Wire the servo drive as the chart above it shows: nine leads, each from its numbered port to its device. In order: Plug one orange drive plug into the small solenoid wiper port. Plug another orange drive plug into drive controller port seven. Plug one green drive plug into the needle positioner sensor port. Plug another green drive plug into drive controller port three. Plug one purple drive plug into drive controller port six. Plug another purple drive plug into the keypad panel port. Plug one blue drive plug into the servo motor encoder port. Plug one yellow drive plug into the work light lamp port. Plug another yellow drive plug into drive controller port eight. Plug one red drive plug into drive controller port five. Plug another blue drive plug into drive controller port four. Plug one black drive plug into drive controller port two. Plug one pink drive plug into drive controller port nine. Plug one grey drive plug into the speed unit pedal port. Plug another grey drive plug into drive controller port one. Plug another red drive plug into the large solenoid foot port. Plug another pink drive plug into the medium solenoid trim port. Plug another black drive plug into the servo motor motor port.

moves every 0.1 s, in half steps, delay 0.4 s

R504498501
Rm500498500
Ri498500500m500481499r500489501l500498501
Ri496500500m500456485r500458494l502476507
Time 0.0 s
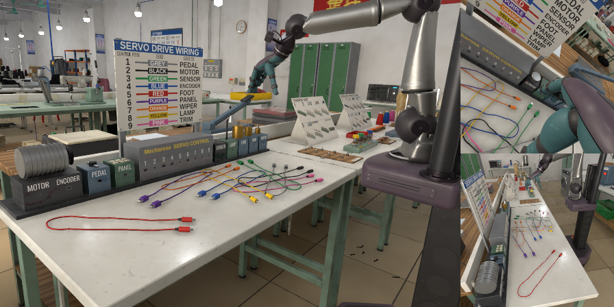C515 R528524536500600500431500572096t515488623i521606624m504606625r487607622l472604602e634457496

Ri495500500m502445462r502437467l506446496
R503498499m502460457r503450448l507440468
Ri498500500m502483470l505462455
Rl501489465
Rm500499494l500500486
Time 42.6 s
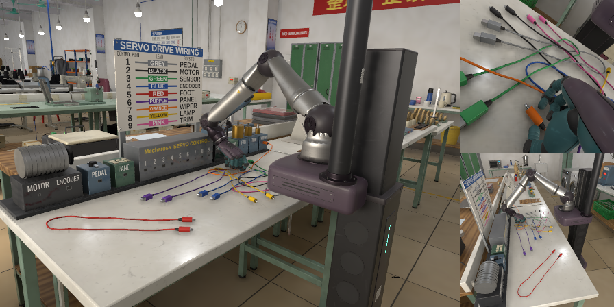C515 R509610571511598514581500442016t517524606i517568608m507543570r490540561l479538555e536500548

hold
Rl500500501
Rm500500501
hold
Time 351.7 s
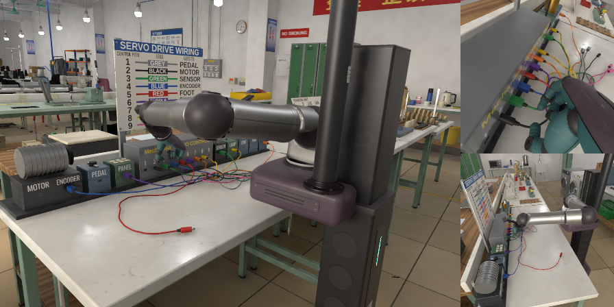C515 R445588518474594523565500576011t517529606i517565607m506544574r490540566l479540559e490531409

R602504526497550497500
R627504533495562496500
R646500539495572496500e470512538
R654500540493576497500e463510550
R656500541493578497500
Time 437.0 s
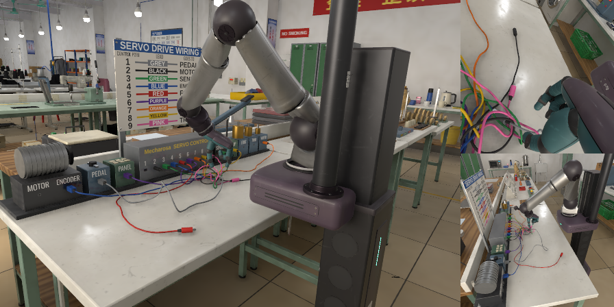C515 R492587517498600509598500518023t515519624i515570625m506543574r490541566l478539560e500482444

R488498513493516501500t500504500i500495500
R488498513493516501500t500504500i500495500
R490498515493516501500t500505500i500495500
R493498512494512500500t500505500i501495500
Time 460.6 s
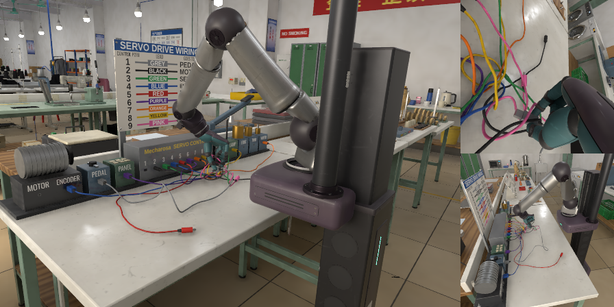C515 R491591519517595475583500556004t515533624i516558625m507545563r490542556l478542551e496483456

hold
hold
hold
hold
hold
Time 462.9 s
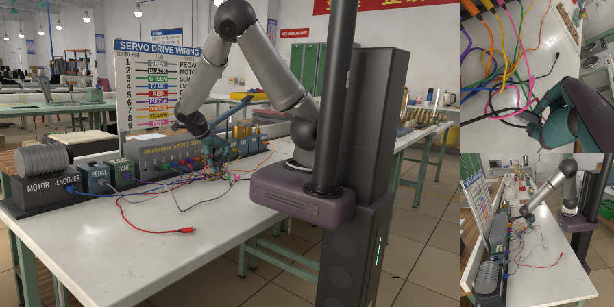C515 R491591515521597484561500579004t515533624i516558625m507545563r490542556l478542551e501479449

R498500478501442507500
R499502480501444507500
R499502480500450506500
R500502483500458504500
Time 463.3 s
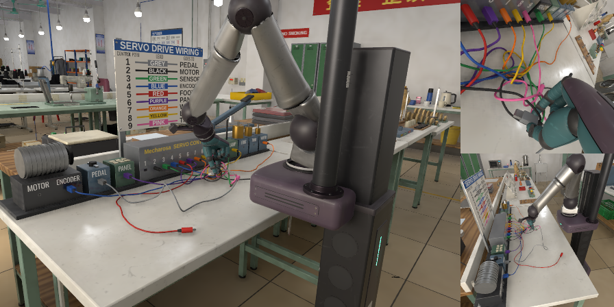C515 R490591512521598493533500595004t515533624i516558625m507545563r490542556l478542551e509475443

R500500489500472504500
hold
hold
hold
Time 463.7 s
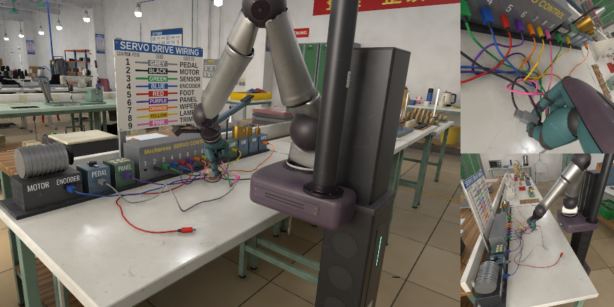C515 R489592509518598499502501600004t515533624i516558625m507545563r490542556l478542551e517471440

hold
hold
R500504494500484504500
R501512487498468510500
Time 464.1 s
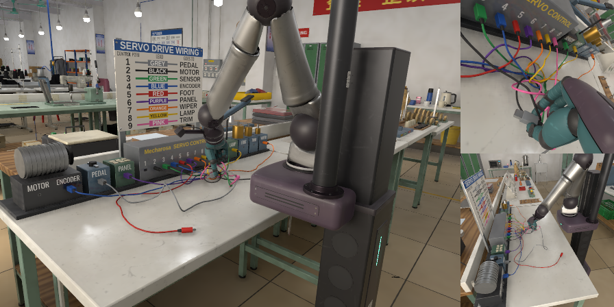C515 R489592508517599501493500600004t515533624i516558625m507545563r490542556l478542551e520470439

R499518482499452514500
R498522478495446517500
R497532475494442521500
R497540475489444522500e438582413
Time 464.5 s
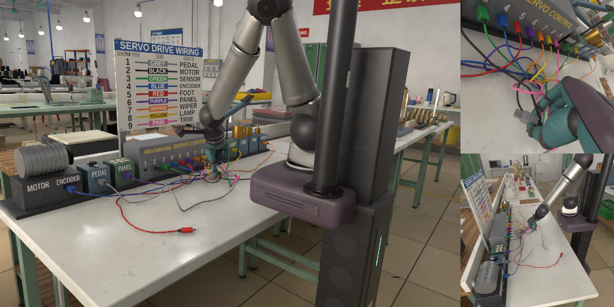C515 R489592507516599502489500599004t515533624i516558625m507545563r490542556l478542551e520470438

R498546478489450522500e411608417
R499546480489458517500e403612440
R502534490493472512500
hold
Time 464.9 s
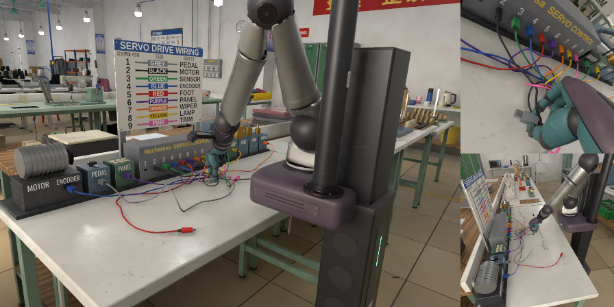C515 R488597504505600502460500592004t515533624i516558625m507545563r490542556l478542551e519474431

hold
hold
hold
hold
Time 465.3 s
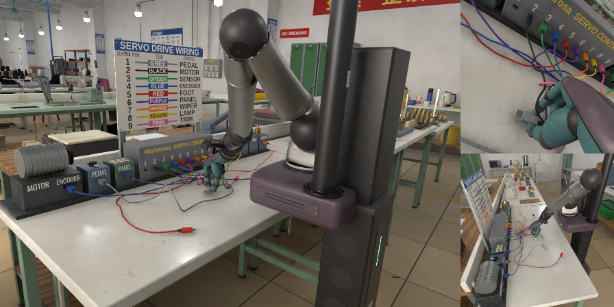C515 R487604501497600497440500580004t515533624i516558625m507545563r490542556l478542551e504492419

hold
Rt502517495i503484494m500500501r500501500
Rt501508498i501493497m500500502r500499502l500499501
Rt500498500i499503500m500500506r500498507l501498504
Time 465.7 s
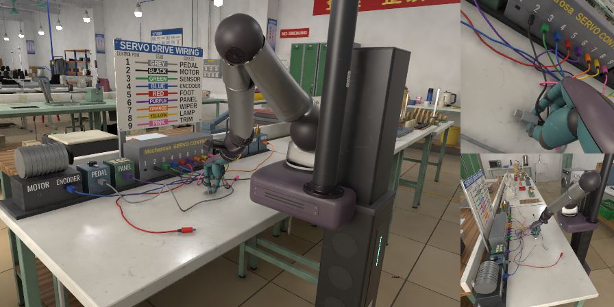C515 R487604501496600497440500580004t515533624i516558625m507545563r490542556l478542551e503492419

Rt500495500i499507500m500499506r500498508l501498505
Rt500494501i499507501r500499506
Ri499506501m499500502r500501503
Rt500499500m499500502r500500502l500500502
Ri500500499m500500502
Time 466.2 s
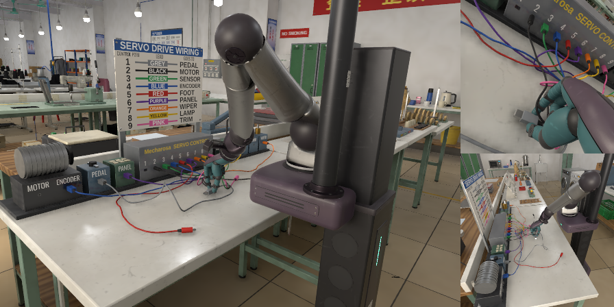C515 R487604501496600497440500580005t515533624i516560625m507545565r490541559l478541553e503492419

Ri500498500m500500502l500500502
Ri500498500m500500502
Ri500499500m500500502
Rl500499501
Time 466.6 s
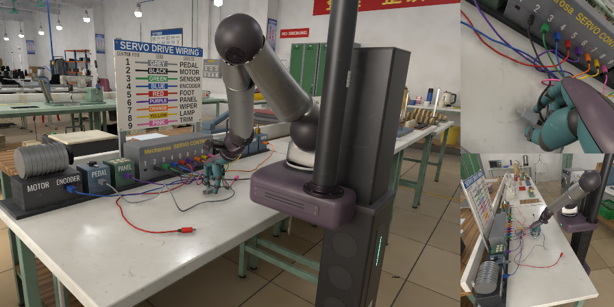C515 R487604501496600497440500580014t515527624i515568626m506544571r490540566l479540557e503492419

Rm500500502
hold
Re508476523
Re514454546
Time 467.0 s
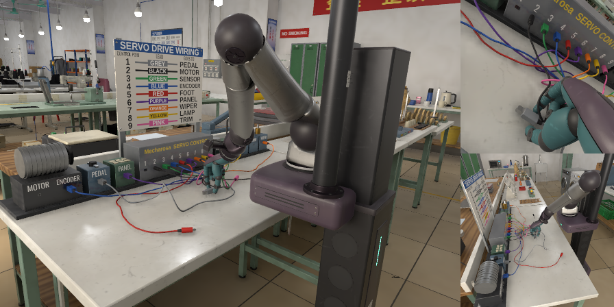C515 R487604501496600497440500580012t515528624i515566625m506544574r490540566l478539560e503492419

Re518440563
Re518442568
Re518446568
Re519452566
Re520456564
Re520462562
